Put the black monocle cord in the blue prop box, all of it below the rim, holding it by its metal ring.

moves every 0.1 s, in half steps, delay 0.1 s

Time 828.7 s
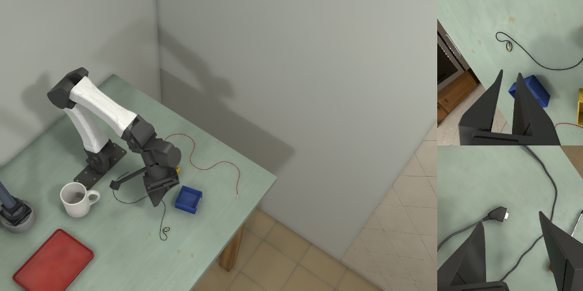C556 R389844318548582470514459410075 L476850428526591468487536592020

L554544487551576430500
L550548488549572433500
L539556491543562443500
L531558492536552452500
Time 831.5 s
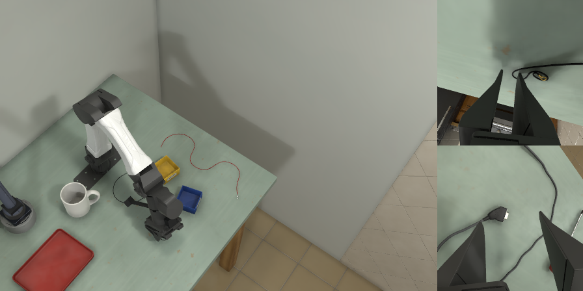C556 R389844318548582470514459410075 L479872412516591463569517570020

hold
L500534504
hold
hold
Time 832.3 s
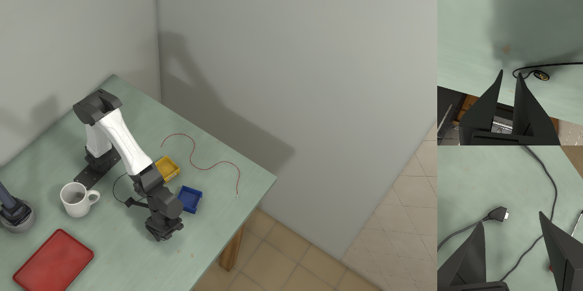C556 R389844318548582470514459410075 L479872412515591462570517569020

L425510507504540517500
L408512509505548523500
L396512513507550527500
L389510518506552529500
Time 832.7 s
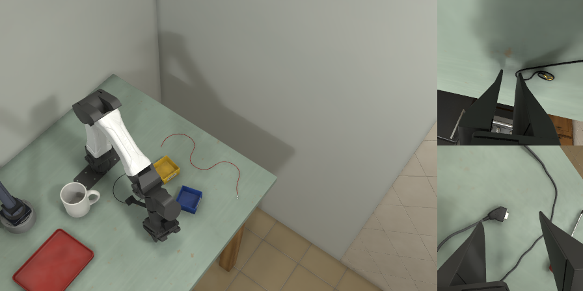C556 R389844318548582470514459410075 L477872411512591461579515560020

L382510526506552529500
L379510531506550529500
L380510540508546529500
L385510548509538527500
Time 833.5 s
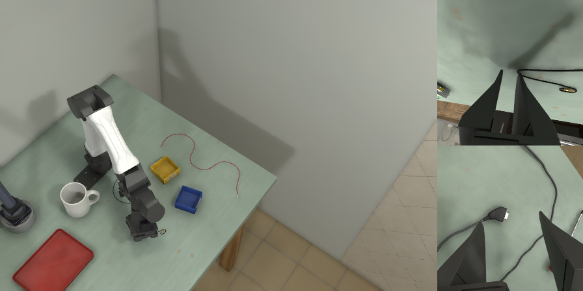C556 R389844318548582470514459410075 L461871412495591458593520532020

L443482553519488512500
L487464539514476502500
L530454520505462491500
L562454504497452479500
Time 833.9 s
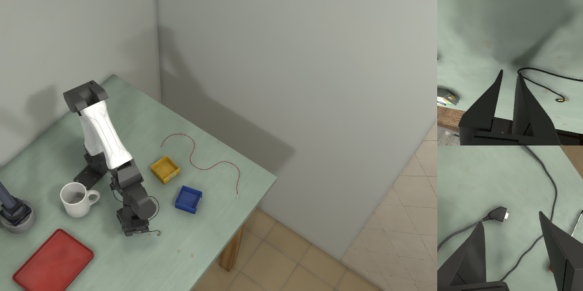C556 R389844318548582470514459410075 L455869418493593463590522537020

L575462497493444475500
L578474502493440473500
L574484503495438473500
L568490506497438473500
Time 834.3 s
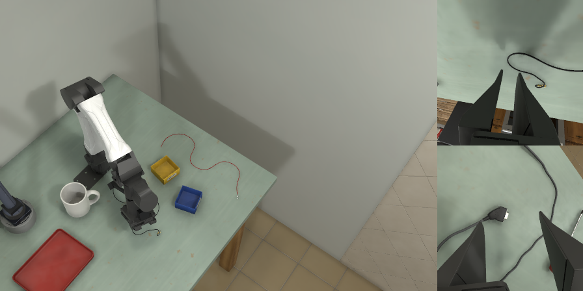C556 R389844318548582470514459410075 L461866419507593463583515554020

L561496510499438476500
L555500513501438478500
L551502512503438478500
L549500508503440478500
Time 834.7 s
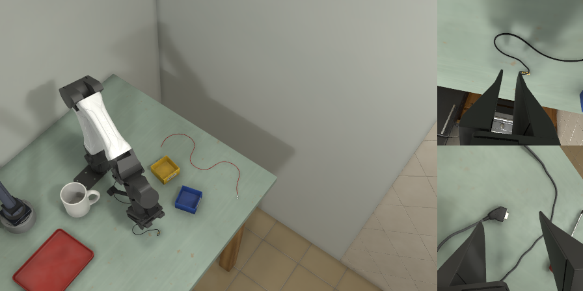C556 R389844318548582470514459410075 L468866419524591467569508572020

L546500502505440476500
L545498497505442476500
L535500496506446481500
L524500499510452483500
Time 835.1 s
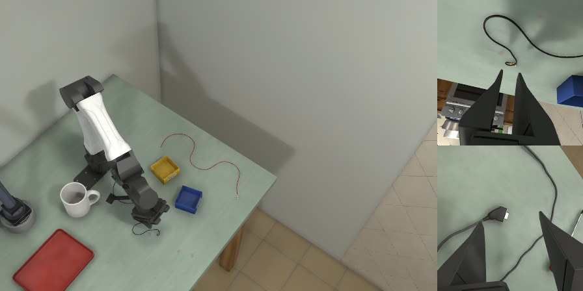C556 R389844318548582470514459410075 L473866420538589477550501586020

L518496498510460487500
L513492496
L506494497
hold
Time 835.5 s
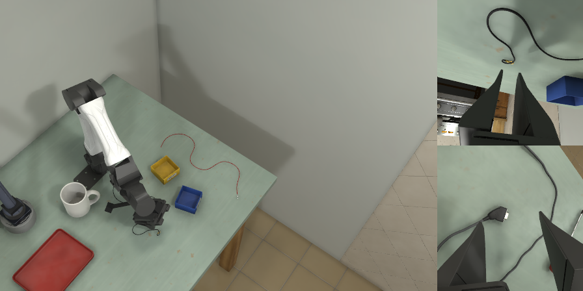C556 R389844318548582470514459410075 L475866420546588487535495594020

hold
hold
L503498492502500498510
L498502482498514502500
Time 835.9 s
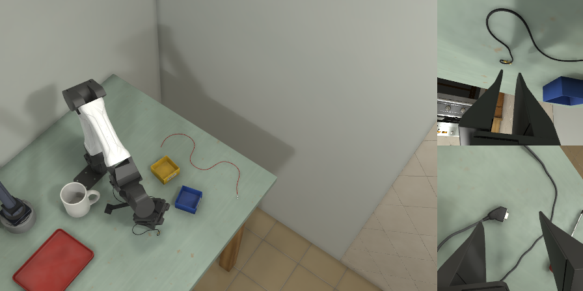C556 R389844318548582470514459410075 L475866421546588489533495594020

L494506469493530505500
L490512467491544509500
L488520464489554511500
L486524468490556513500
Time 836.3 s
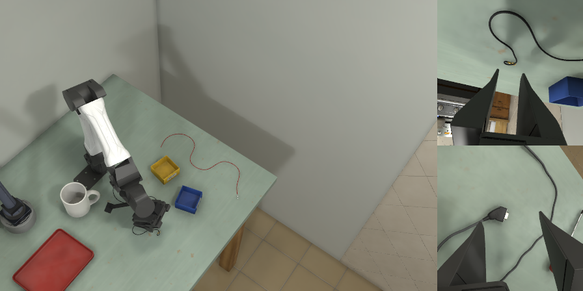C556 R389844318548582470514459410075 L474866419544588484541497591030

L483530474493554511500
L486532482495544511500
L492532487495534507500
L495532491
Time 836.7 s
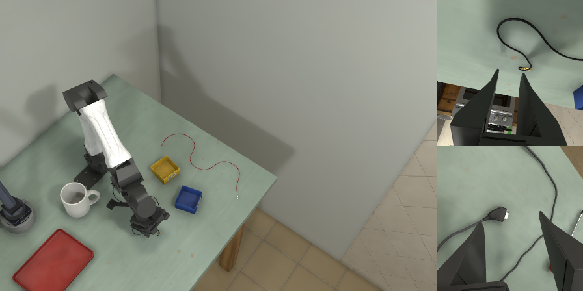C556 R389844318548582470514459410075 L472868415535589472559502580030

L498534498498512502500
L498536502502506502500
L495538505
L495534505
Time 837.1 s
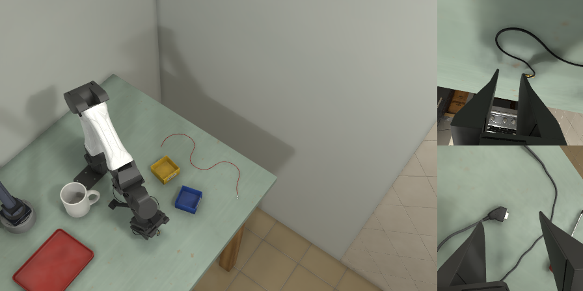C556 R389844318548582470514459410075 L472871414532589469564503577030

L495526505502502502500
hold
hold
L498522502500506500500
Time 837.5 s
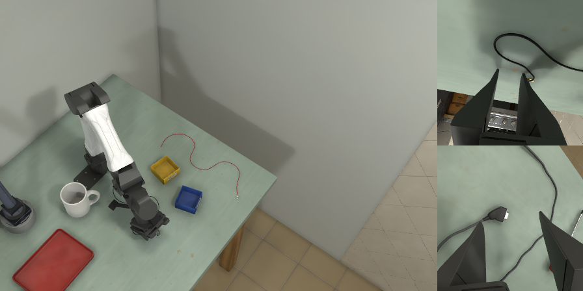C556 R389844318548582470514459410075 L472872414532590469564503577030

L498524500500512500500
L500524502498520500500
L501522506496530500500
L507518511494536499500
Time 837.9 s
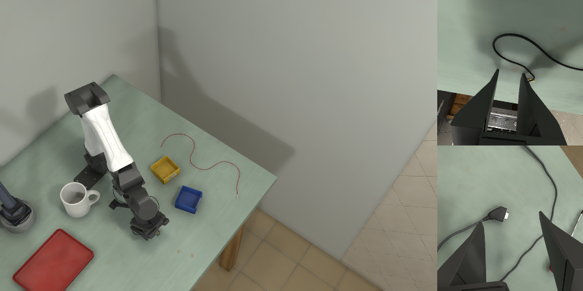C556 R389844318548582470514459410075 L472872414531590469567503574030

L514514516492540499500
L520514519494540497500
L526514521498540498500
L529516524502540496500
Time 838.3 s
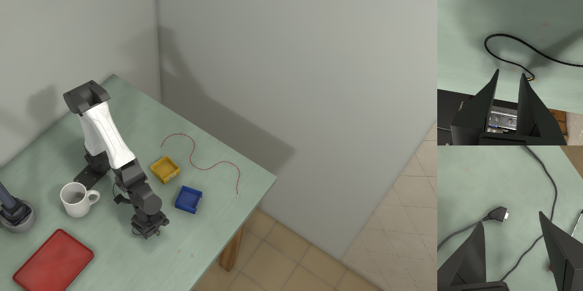C556 R389844318548582470514459410075 L472872415523589459578508562030

L535516525506538497500
L534516520506534499500
L538518519506528497500
L542520517
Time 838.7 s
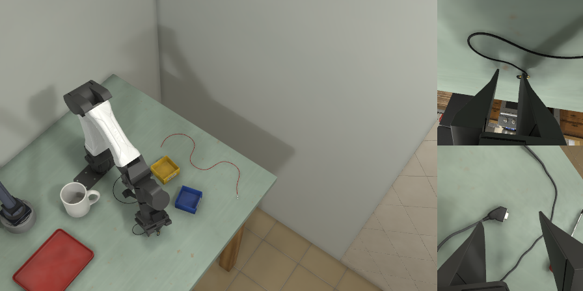C556 R389844318548582470514459410075 L474872416516588456586510551030

L544520516509510491500
L544520516509504489500
hold
L546522516
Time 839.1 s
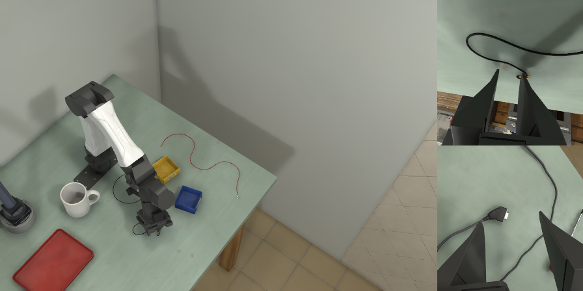C556 R389844318548582470514459410075 L474872416510588454588513545030

hold
L542522515
L523520511505500493500
L505518509500502498500
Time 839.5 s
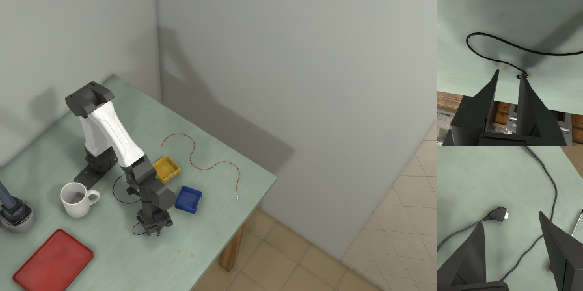C556 R389844318548582470514459410075 L474872416509588454588514545030

L494514515502502502500
L489510523501502504500
L491508527
L492508531
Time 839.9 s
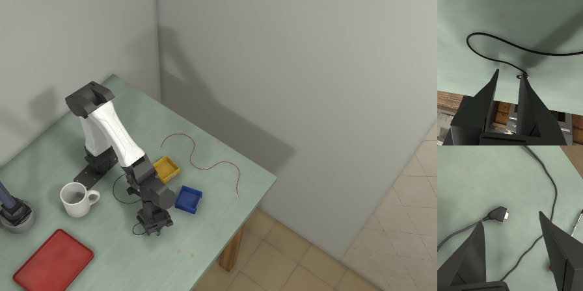C556 R389844318548582470514459410075 L473872416508588452588516544030

L494508535
L494508535
hold
hold
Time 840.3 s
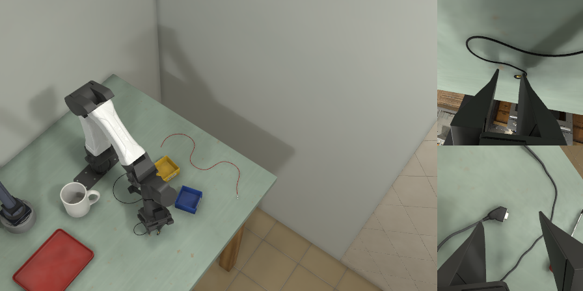C556 R389844318548582470514459410075 L474872418508587452589516544030

hold
hold
hold
hold
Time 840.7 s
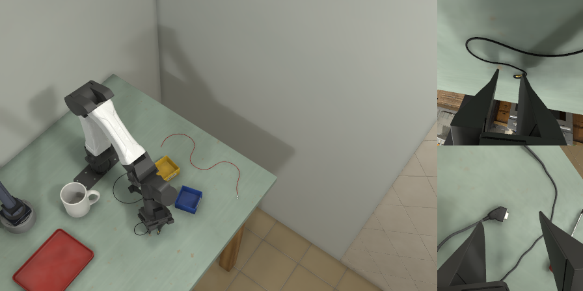C556 R389844318548582470514459410075 L474872418508587452589516543030

hold
hold
L491510527506502503500
L497510528506504503500
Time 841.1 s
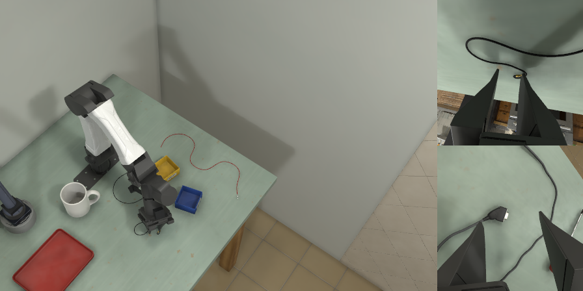C556 R389844318548582470514459410075 L474872418508587452589516543030

L509508521507508495500
L527506513508510487500
L534504502508510481500
L541504495507510479500
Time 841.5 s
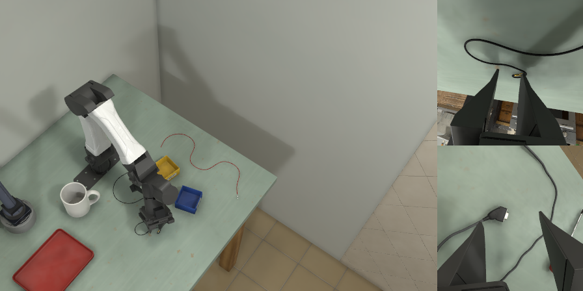C556 R389844318548582470514459410075 L475872418508587451590514541030

L544504489507510477500
L546502488509510475500
L550502488509510475500
L552502488507510475500
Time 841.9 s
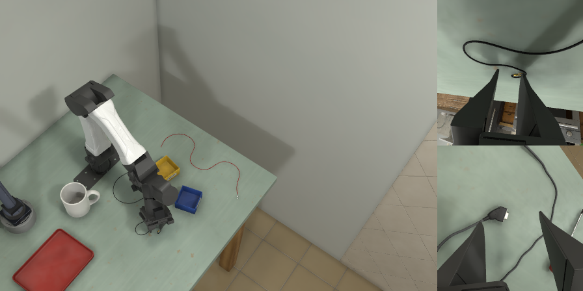C556 R389844318548582470514459410075 L475872418508588453592512538030

hold
hold
hold
hold
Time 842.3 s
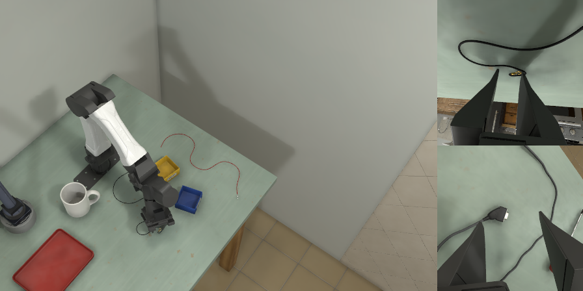C556 R389844318548582470514459410075 L477872419510588454593508535030

L538500487
hold
hold
hold
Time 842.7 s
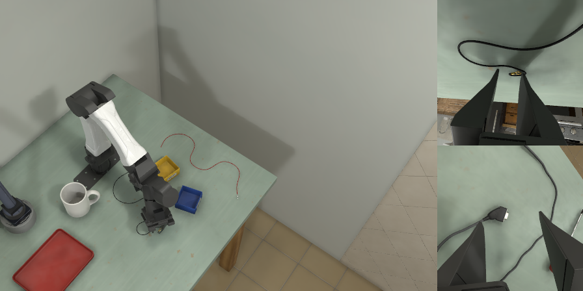C556 R389844318548582470514459410075 L477872419510588454593507535030

hold
hold
L532500488497506490486
L525502491495512495500
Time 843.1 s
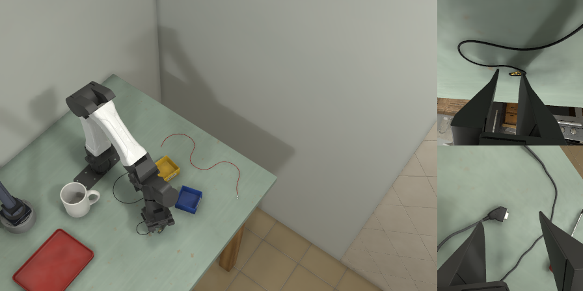C556 R389844318548582470514459410075 L477872419510588455593507535028

L510504499496518503500
L497506510497526508500
L493508511499532508500
L493508511501538506500
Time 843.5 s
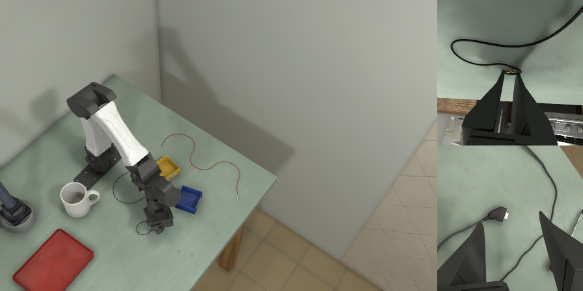C556 R389844318548582470514459410075 L478872418508587452595508529016

L493508511501540506500
L493508511501542504500
L493510511501542504500
L495510511500542504500
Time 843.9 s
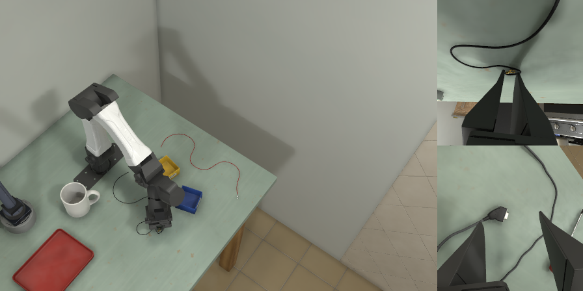C556 R389844318548582470514459410075 L478872419500587450599508514016

L495510511501538504500
L497510510501534504500
L499510510501526504500
L503510508
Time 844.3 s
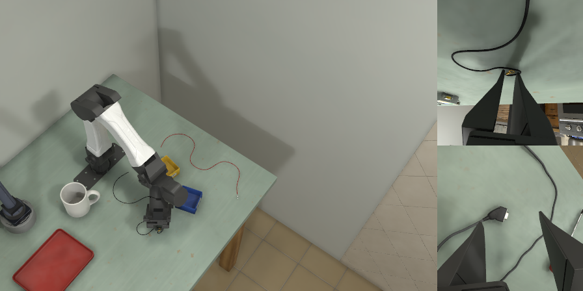C556 R389844318548582470514459410075 L478872419491586450600508497016

hold
L503510506
hold
L503510506
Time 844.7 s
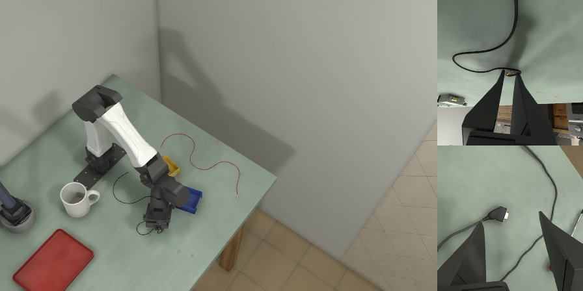C556 R389844318548582470514459410075 L478872419489586450599508493016

hold
L499508510500502502500
L492506513498502502500
L490506517500502504500
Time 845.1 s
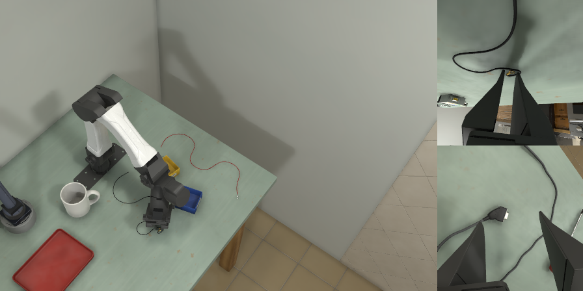C556 R389844318548582470514459410075 L478872419489586450599508492016

L485506520499500506500
L483506522501500506500
hold
hold
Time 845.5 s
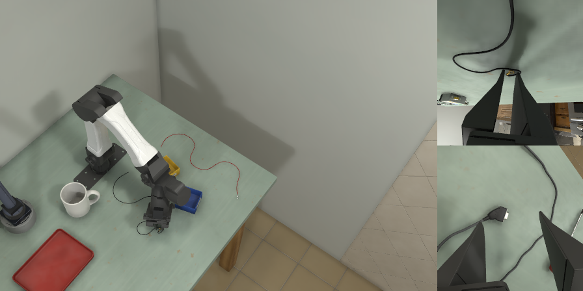C556 R389844318548582470514459410075 L478872419488585449599508491016

L485506524
hold
L487506527
hold
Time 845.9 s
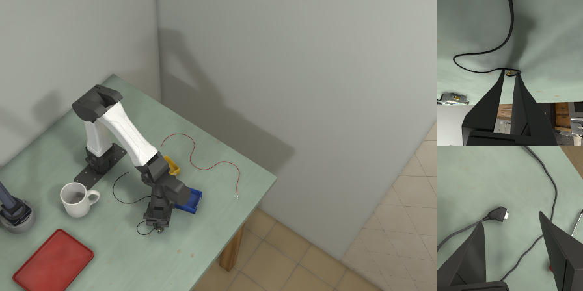C556 R389844318548582470514459410075 L478872420488585448599509491016

hold
hold
hold
L485506522
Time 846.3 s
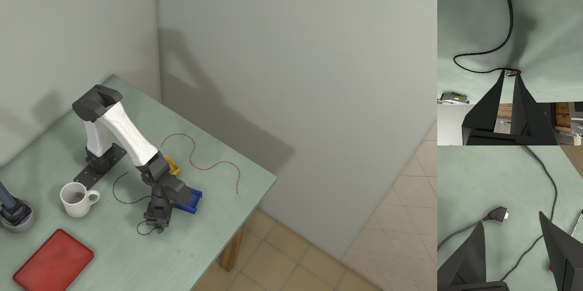C556 R389844318548582470514459410075 L478872420488584448599509491016

L485506520507498505497
hold
L485506520507498505497
hold
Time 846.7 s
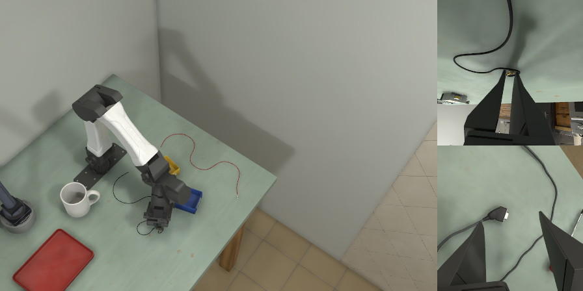C556 R389844318548582470514459410075 L478872420488585448599509491010

L485506520507498505497
hold
L484508518505498505497
hold
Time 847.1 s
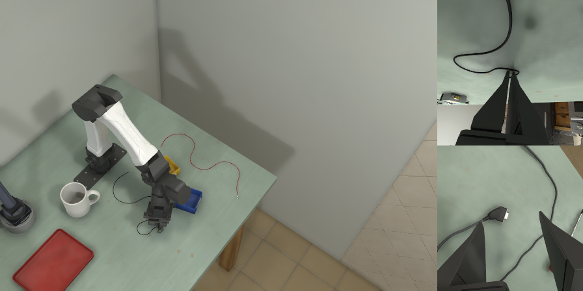C556 R389844318548582470514459410075 L478872420488585448599509491000

hold
hold
hold
hold
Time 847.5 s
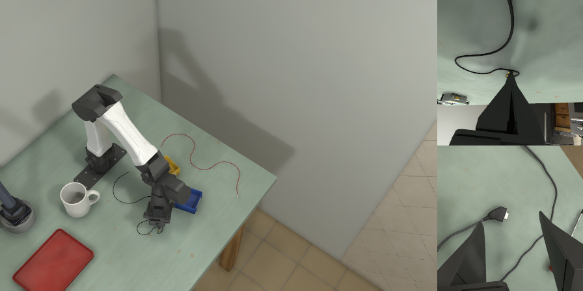C556 R389844318548582470514459410075 L477872420488585448599509491000

hold
hold
hold
hold
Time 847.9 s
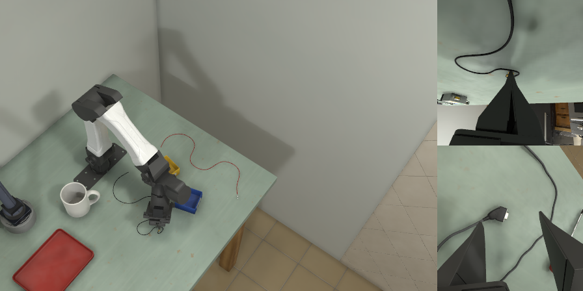C556 R389844318548582470514459410075 L477872420488585448599509491000

hold
hold
hold
hold
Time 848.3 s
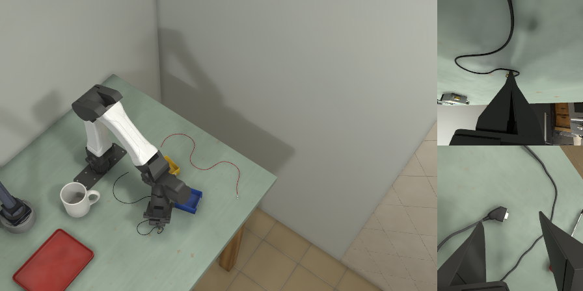C556 R389844318548582470514459410075 L477872420488585448599509491000

hold
hold
hold
hold
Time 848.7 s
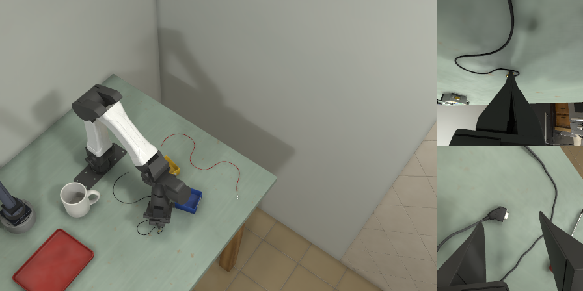C556 R389844318548582470514459410075 L477872420488585448599509491000

L493512509504500502516
L498514504502500500500
L505510495500498500500
L522506487501498490500
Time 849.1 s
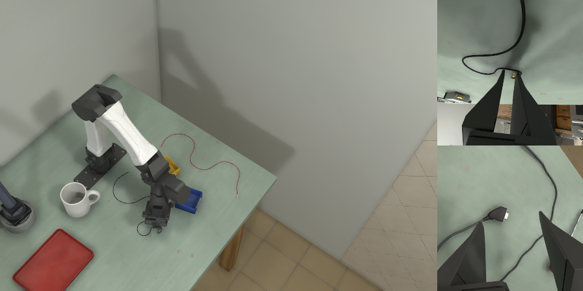C556 R389844318548582470514459410075 L476871420485584448599512491016

L529504481
L533502480499496488500
L533502478500498486500
L531502476
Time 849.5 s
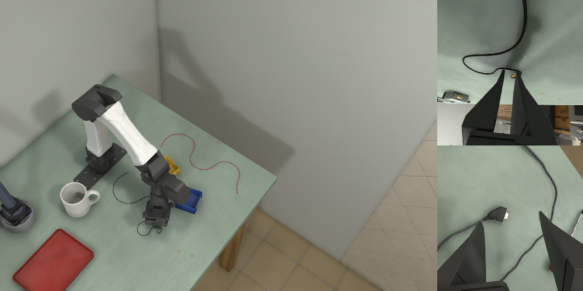C556 R389844318548582470514459410075 L476871420485584449599512492016

hold
hold
hold
hold
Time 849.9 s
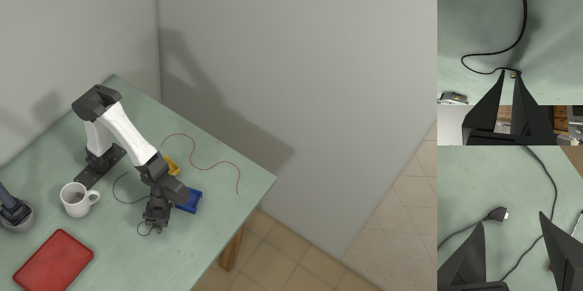C556 R389844318548582470514459410075 L476871420486585449599511493016

hold
hold
hold
hold
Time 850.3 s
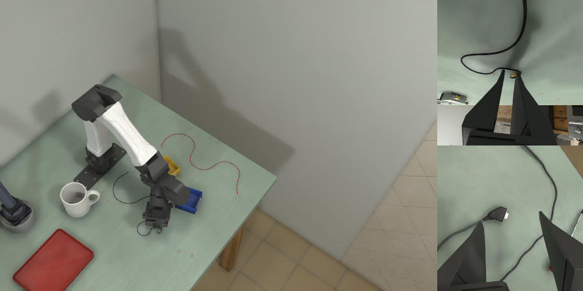C556 R389844318548582470514459410075 L476871420487585450599511493016

L534500484502500484500
L537500491506498483500
L534502498508500487500
L530502502507500491500
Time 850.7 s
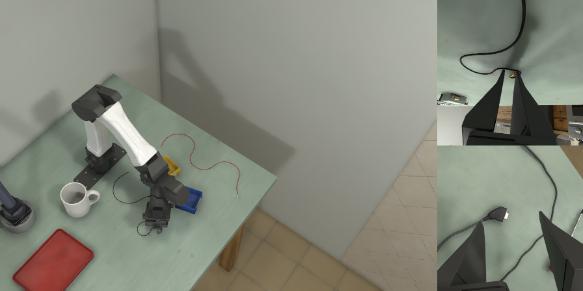C556 R389844318548582470514459410075 L477872420488586451599510493016

L530502490503498492500
L529502475501498490500
L526502469
L523502465499498488500
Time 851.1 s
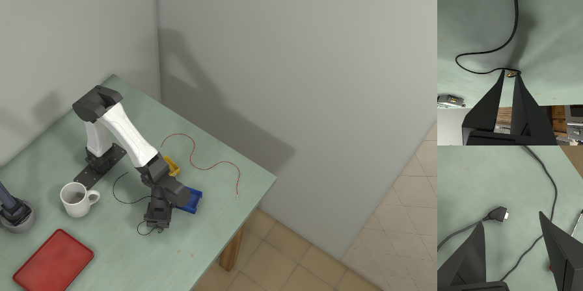C556 R389844318548582470514459410075 L477871420489587452599510494016

L521502464
L518502466495502489500
hold
hold
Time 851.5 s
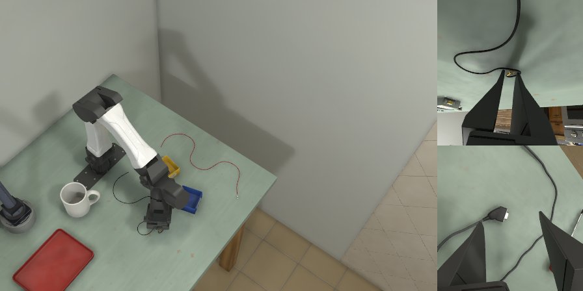C556 R389844318548582470514459410075 L478872420491589455600508496016

L516502468
L514504469491504491497
hold
L511504473493504493497
